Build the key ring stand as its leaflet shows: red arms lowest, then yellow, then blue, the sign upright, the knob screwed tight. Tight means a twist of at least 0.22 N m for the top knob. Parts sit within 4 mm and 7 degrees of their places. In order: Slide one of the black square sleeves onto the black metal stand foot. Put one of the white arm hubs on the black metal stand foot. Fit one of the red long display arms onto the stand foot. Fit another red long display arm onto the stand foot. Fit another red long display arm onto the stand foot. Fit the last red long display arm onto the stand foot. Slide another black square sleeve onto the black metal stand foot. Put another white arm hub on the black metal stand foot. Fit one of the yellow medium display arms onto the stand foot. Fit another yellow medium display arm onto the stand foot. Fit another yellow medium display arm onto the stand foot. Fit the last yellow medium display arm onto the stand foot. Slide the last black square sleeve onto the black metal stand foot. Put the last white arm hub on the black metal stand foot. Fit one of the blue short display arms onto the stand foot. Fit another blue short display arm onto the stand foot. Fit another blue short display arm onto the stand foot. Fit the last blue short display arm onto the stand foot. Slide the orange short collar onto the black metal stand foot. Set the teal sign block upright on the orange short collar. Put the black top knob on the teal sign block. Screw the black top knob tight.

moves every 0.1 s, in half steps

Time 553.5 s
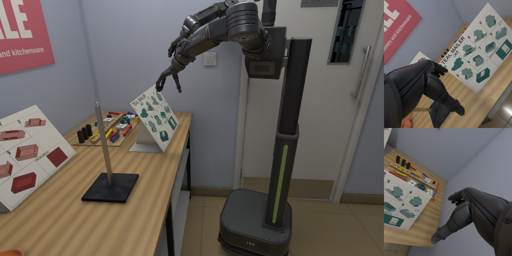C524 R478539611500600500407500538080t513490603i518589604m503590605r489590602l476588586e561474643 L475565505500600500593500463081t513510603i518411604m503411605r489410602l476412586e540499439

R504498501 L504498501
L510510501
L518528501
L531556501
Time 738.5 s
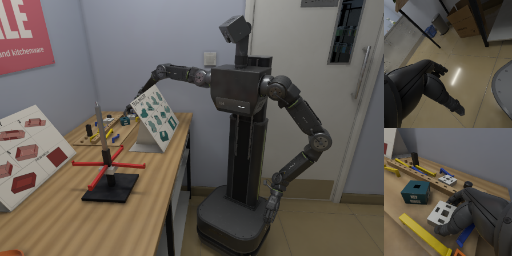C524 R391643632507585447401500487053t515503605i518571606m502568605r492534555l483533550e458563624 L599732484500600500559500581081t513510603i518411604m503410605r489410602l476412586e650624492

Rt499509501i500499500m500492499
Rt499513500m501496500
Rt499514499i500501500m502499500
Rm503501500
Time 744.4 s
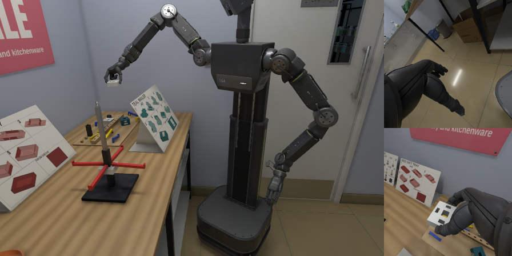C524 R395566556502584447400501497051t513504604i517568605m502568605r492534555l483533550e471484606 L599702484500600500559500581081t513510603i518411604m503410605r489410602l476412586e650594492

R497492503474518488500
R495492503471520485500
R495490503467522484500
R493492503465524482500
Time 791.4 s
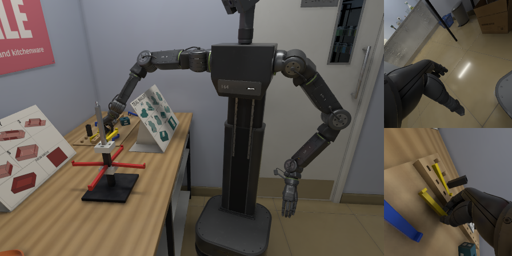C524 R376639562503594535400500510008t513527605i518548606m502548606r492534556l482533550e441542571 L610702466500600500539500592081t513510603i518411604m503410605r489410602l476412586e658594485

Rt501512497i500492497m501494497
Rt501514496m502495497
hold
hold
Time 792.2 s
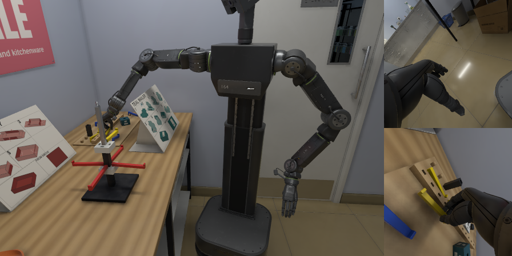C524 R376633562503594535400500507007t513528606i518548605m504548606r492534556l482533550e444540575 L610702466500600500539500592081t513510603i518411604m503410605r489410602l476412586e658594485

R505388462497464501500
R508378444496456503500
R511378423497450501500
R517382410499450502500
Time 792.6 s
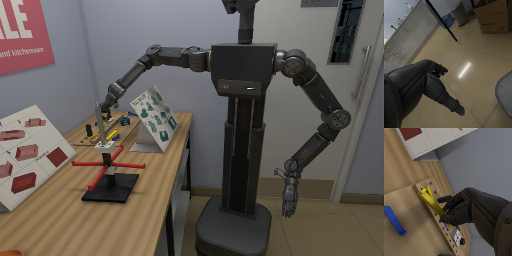C524 R377614553494594533401500484007t513528606i518548605m504548606r492534556l482533550e451535585 L610702466500600500539500592081t513510603i518411604m503410605r489410602l476412586e657594485

R523390400498450499500
R530396394498450499500e512488512
R539404390499452497500
R545410386499452497500
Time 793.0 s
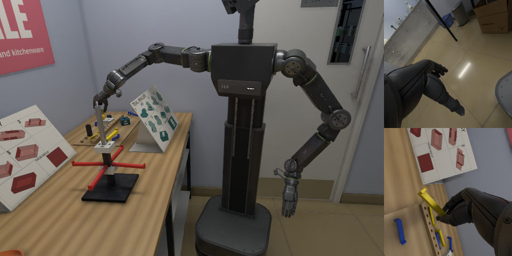C524 R381598536486594530409500458007t513528606i518548605m504548606r492534556l482533550e453532588 L610702466500600500539500592081t513510603i518411604m503410605r489410602l476412586e657594485

R553418383502452496500
R558424382502454496500
R565432381500454496500
R570438381500456496500
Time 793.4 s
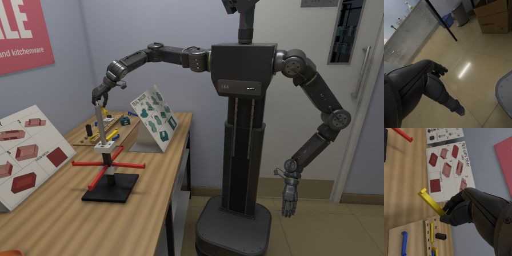C524 R389586517481594527422502437007t513528606i518548605m504548606r492534556l482533550e452531586 L610702466500600500539500592081t513510603i518411604m503410605r489410602l476412586e657594485

R577446380500458496500
R583452380500460496500e467516457
R589458383500460496500
R592464385500462496500
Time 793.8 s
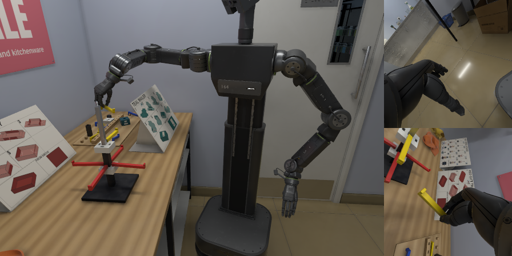C524 R402579498477595522438504421007t513528606i518548605m504548605r492534556l482533550e447533580 L610702466500600500539500592081t513510603i518411604m503410605r489410602l476412586e658594485

R596472387501462494500
R598478388501464494500
R601484389501466494500
R602490392503466495500
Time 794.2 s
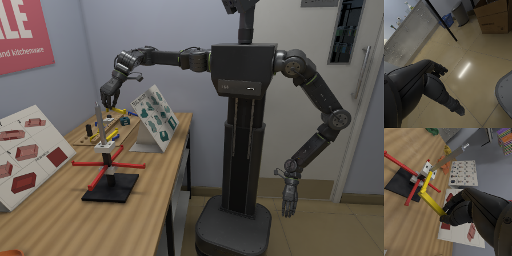C524 R417576479476595518455506411007t513528606i518548605m504548605r492534556l482533550e440535569 L610702466500600500539500592081t513510603i518411604m503410605r489410602l476412586e658594485

R604498393501468494500
R604504393501468494500
R602512392501470494500
R597518394501470494500e479514389
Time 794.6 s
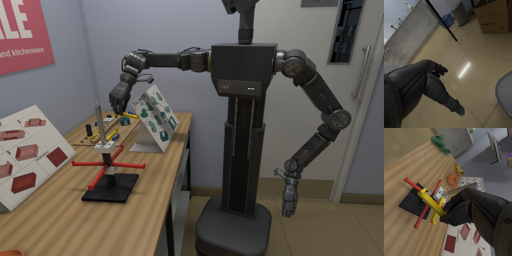C524 R432577461476596515471508405007t513528606i518548605m504548605r492534556l482533550e435538553 L610702466500600500539500592081t513510603i518411604m503410605r489410602l476412586e658594485

R584524397502472492500e487512391
R566528403500474491500
R538530414500478491500
R510530425499480493500
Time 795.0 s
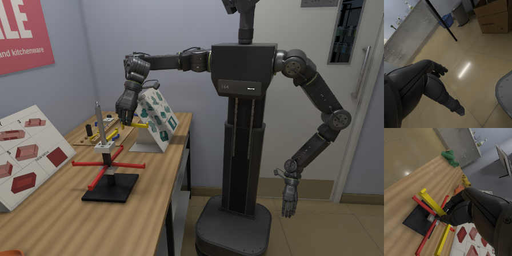C524 R442581446479597513485510402007t513528606i518548605m504548605r492534556l482533550e433540536 L610702466500600500539500592081t513510603i518411604m503410605r489410602l476412586e657594485

R480526437499484493500
R459522447499488493500
R451516460498492495500
R452510472499494497500
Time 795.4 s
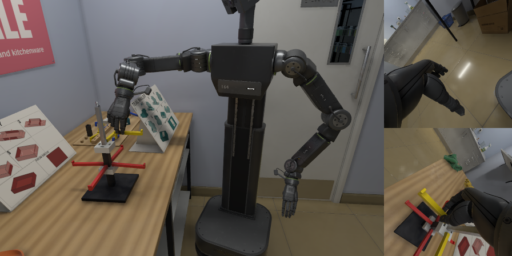C524 R436585437482598512493511401007t513528606i518548605m504548605r492534556l482533550e433542529 L610702466500600500539500592081t513510603i518411604m503410605r489410602l476412586e658594485

R465504485499496497500
hold
hold
hold
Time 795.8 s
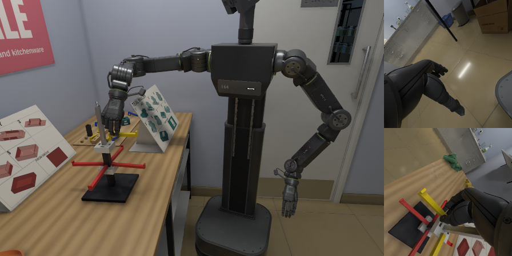C524 R433585436483598512494511401007t513528606i518548605m504548605r492534556l482533550e433542528 L610702466500600500539500592081t513510603i518411604m503410605r489410602l476412586e658594485

R499498502
R499498502499500502500
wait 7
R503500504
hold
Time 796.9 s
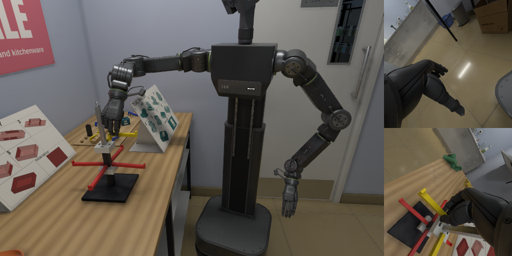C524 R432585436482598512494511401007t513528606i518548605m504548605r492534556l482533550e433542528 L610702466500600500539500592081t513510603i518411604m503410605r489410602l476412586e658594485

hold
R501498503
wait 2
R496504505501502498500
R490512506504502497500
R487520509
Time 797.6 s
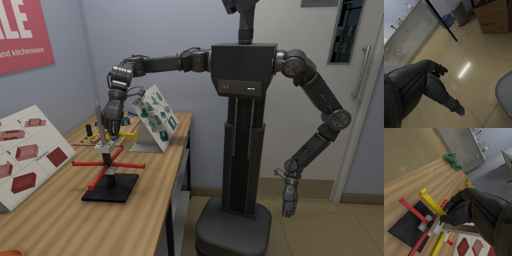C524 R432586436483598512493511401007t513528606i518548605m504548605r492534556l482533550e433542528 L610702466500600500539500592081t513510603i518411604m503410605r489410602l476412586e658594485

R488524507505502498500
R490524506
R496522505
R501516503500500500500
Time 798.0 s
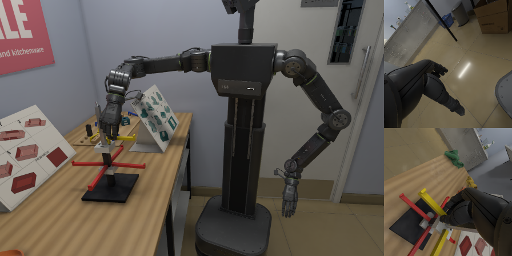C524 R430590437484598515493514401007t513528606i518548605m504548605r492534556l482533550e433543528 L610702466500600500539500592081t513510603i518411604m503410605r489410602l476412586e658594485

hold
hold
R501500503
hold
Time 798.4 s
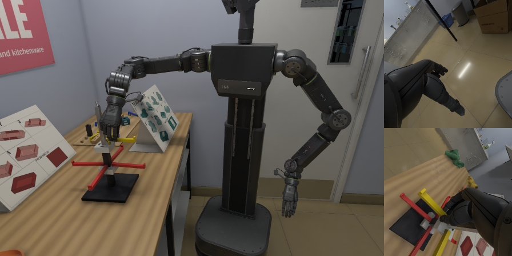C524 R430592437484598514493513401007t513528606i518548605m504548605r492534556l482533550e433544528 L610702466500600500539500592081t513510603i518411604m503410605r489410602l476412586e658594485

hold
R501508503
R502516501
R502516501
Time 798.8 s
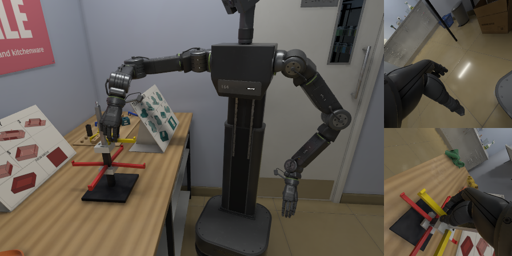C524 R430593437484598514493513401007t513528606i518548605m504548605r492534556l482533550e433544528 L610702466500600500539500592081t513510603i518411604m503410605r489410602l476412586e658594485

R502510501
hold
hold
hold
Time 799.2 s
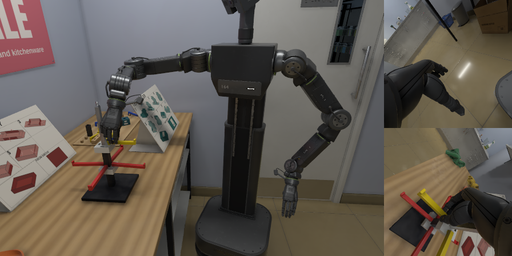C524 R430594437484598514493513401007t513528606i518548605m504548605r492534556l482533550e434545528 L610702466500600500539500592081t513510603i518411604m503410605r489410602l476412586e658594485

Rt499502499i499500500m499500500
Rt500501500i499500500m499500500
Rt500499500i500501500m500501500
hold
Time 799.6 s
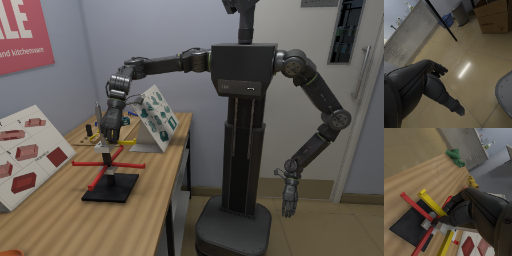C524 R430594437484598514493513401010t513526606i518550606m503549606r492534556l482533550e434545528 L610702466500600500539500592081t513510603i518411604m503410605r489410602l476412586e658594485

Rt500499500i500502500m501502500
Rt500498500i500502500m500502500
Rt500495500i500505500m500505500
Rt500497499i501504500m501504500
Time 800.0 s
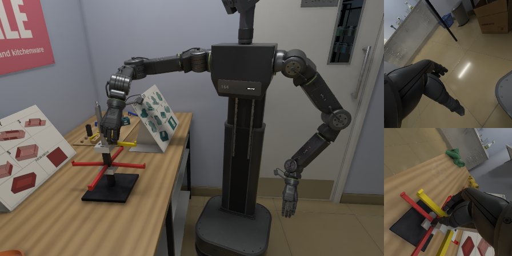C524 R430594437484598514493513401017t513523606i518553606m504553606r492534556l482533550e434545528 L610702466500600500539500592081t513510603i518411604m503410605r489410602l476412586e658594485

Rt500499499i502503500
Rt500501499
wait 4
R502496501
R504478500
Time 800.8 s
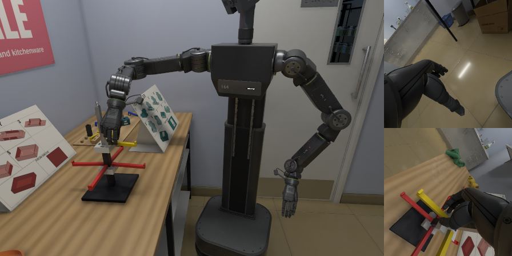C524 R430594437484598514493513401018t513524605i520555606m505554606r492534556l482533550e434545528 L610702466500600500539500592081t513510603i518411604m503410605r489410602l476412586e658594485

R508456497
R516432495499504502500
R523418494497508505500e499474493
R530422502495514506500e498472499
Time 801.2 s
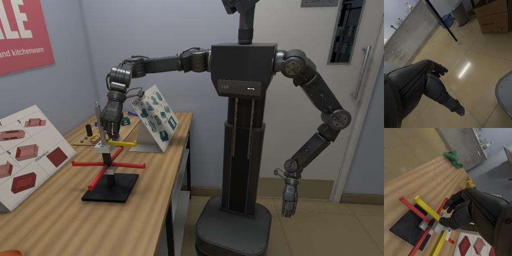C524 R432586436483598514491513401018t513524605i520555606m505554606r492534556l482533550e433542527 L610702466500600500539500592081t513510603i518411604m503410605r489410602l476412586e658594485

R533434514495518506500
R533454532493524505500
R528470547493530505500
R519488570491536505500
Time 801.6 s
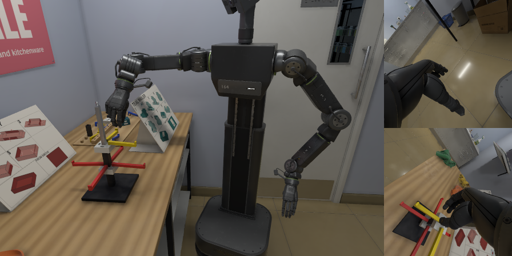C524 R437577439481597513479509403018t513524605i520555606m505554606r492534556l482533550e433539530 L610702466500600500539500592081t513510603i518411604m503410605r489410602l476412586e657594485

R505502589490542502500
R488514610490546502500
R470522624491548500500
R456526630493546501500
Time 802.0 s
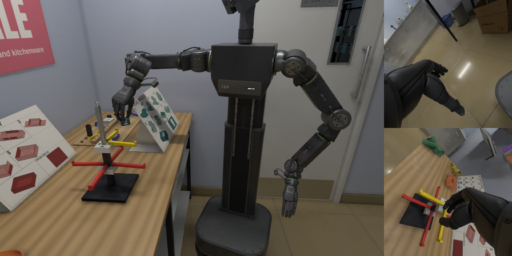C524 R436578455483598511456502410018t513524605i520555606m505554606r492534556l482533550e433539544 L610702466500600500539500592081t513510603i518411604m503410605r489410602l476412586e657594485

R445528631493544501500
R436528629494540499500
R430528628494538499500
R425526626494536499500e547480617
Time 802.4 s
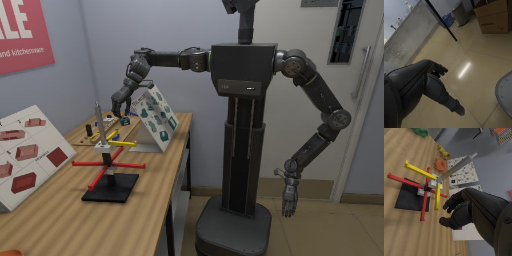C524 R427583475485598511437499423018t513524605i520555606m505554606r492534556l482533550e438536564 L610702466500600500539500592081t513510603i518411604m503410605r489410602l476412586e657594485

R421526624494536499500
R420526621495534497500
R419528620496534498500
R418530618496534498500
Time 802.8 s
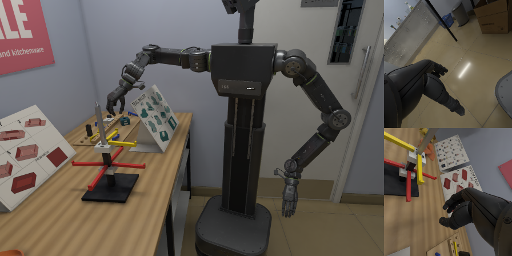C524 R414588495488599510423497436018t513524605i520555606m505554606r492534556l482533550e447533580 L610702466500600500539500592081t513510603i518411604m503410605r489410602l476412586e657594485

R416530617496532500500
R415532614496532500500e540492546
R414534616496532498500e533496536
R415536614496532498500e529500532
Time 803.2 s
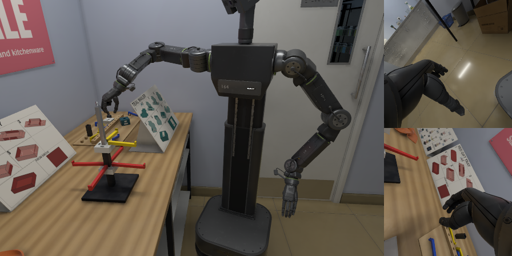C524 R401593514491599509413497451018t513524605i520555606m505554606r492534556l482533550e454531588 L610702466500600500539500592081t513510603i518411604m503410605r489410602l476412586e658594485

R416540612496532498500
R417544611496534498500
R418550611496534498500
R424558610496536498500
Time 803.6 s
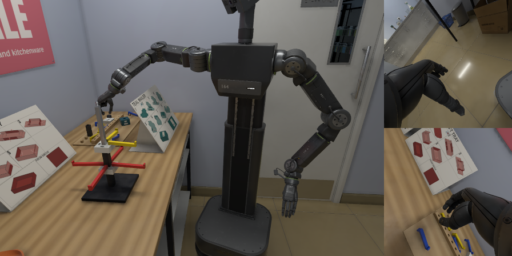C524 R387600532495600508405497468018t513524605i520555606m505554606r492534556l482533550e456531591 L610702466500600500539500592081t513510603i518411604m503410605r489410602l476412586e657594485

R429566608498536499500
R440576600498536499500
R451584592498536499500e480528481
R465584576499532497500
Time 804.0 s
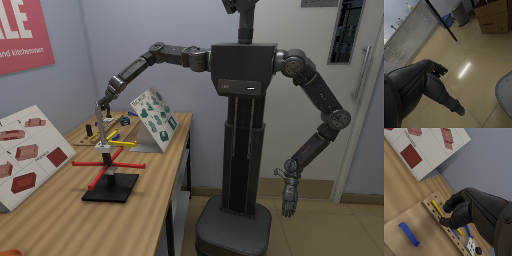C524 R377612548498600507401499487018t513524605i520555606m505554606r492534556l482533550e454533589 L610702466500600500539500592081t513510603i518411604m503410605r489410602l476412586e657594485

R479580561499528497500
R491568545501524498500
R498552530500518500500
R503532517
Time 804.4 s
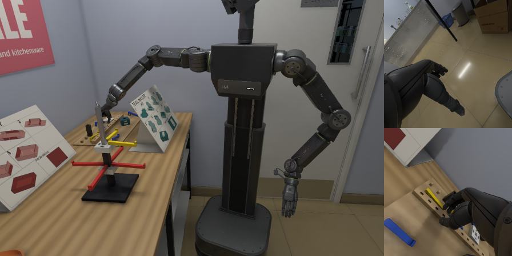C524 R375624557500600506400500501018t513524605i520555606m505554606r492534556l482533550e451537586 L610702466500600500539500592081t513510603i518411604m503410605r489410602l476412586e658594485

R503516508
hold
hold
hold
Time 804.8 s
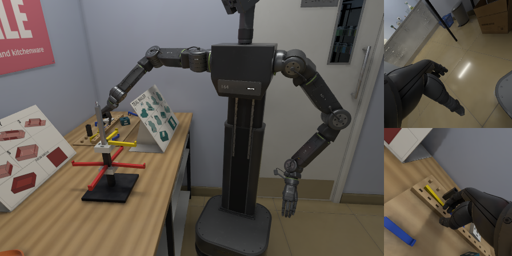C524 R375626558500600506400500503018t513524605i520555606m505554606r492534556l482533550e451537585 L610702466500600500539500592081t513510603i518411604m503410605r489410602l476412586e658594485

hold
hold
hold
R502498496
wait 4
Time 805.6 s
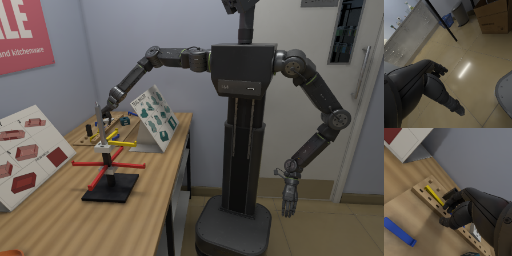C524 R375626558500600506400500503018t513524605i520555606m505554606r492534556l482533550e450537585 L610702466500600500539500592081t513510603i518411604m503410605r489410602l476412586e658594485

B497499501
B488495505
B475490511
B462486516
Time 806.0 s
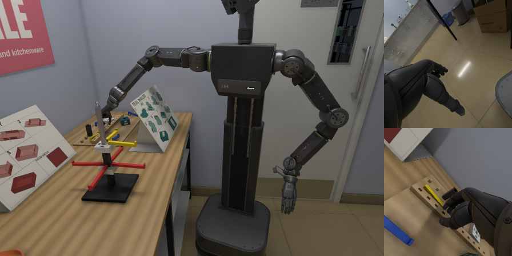C524 R374626560500600507400500501018t513524605i520555606m505554606r492534556l482533550e450537589 L612703474500600501537499593081t513510603i518411604m503410605r489410602l476412586e659594492

B453482519
B447479521
B445478522
B447479522
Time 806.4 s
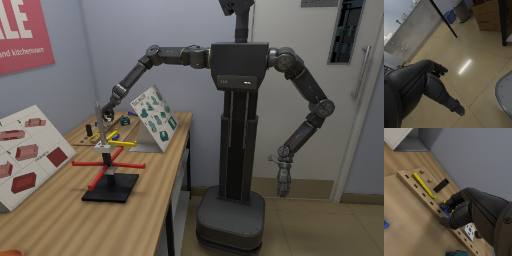C524 R373626575499600506400500494018t513524605i520555606m505554606r492534556l482533550e447537605 L616702503500600500531500595081t513510603i518411604m503410605r489410602l476412586e661594522

B452481520
B460484517
B471488513
B483494507
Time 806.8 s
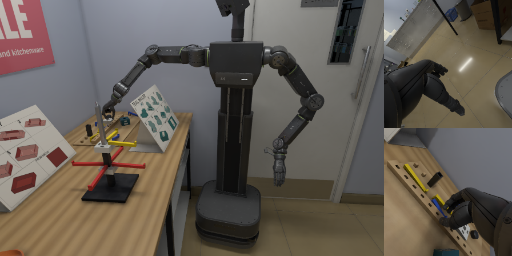C524 R372626583499600506401500490018t513524605i520555606m505554606r492534556l482533550e443537618 L617702523500600500526500597081t513510603i518411604m503410605r489410602l476412586e662594547

hold
hold
hold
hold
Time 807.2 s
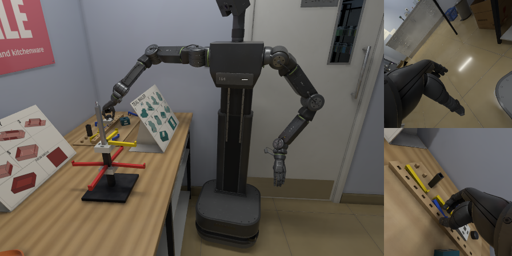C524 R372626582499600507401500490018t513524605i520555606m505554606r492534556l482533550e443537619 L618702523500600500526500597081t513510603i518411604m503410605r489410602l476412586e662594548

hold
hold
hold
hold
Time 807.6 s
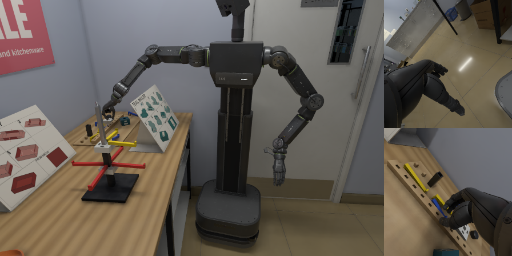C524 R372626583499600506401500490018t513524605i520555606m505554606r492534556l482533550e443537619 L618702523500600500526500597081t513510603i518411604m503410605r489410602l476412586e662594549

R499494502501494503500
R493490507501486506500
R484484520502480508500
R478482533503476509500
